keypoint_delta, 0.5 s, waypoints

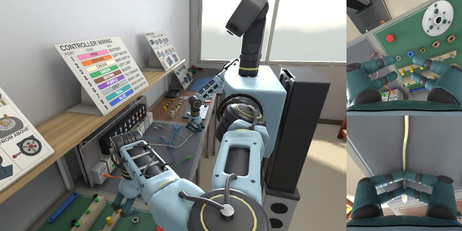R 125 666 1101, 3 100 5, -85 0 52, 0, tips 19 -6 109, 19 7 109, -19 8 109, -19 -7 108. L -121 489 390, 0 100 0, -64 0 -77, 26, tips 19 21 109, 19 -21 109, -19 -21 109, -19 21 109. Base. Camera 660, -2 44 90, 100 4 0

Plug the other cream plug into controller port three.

R500459500499501499499501499t500502498i500496497m500496497r500504497 L500500500497500497502500504t500500500i500500499m500500500r500500500 B500500500
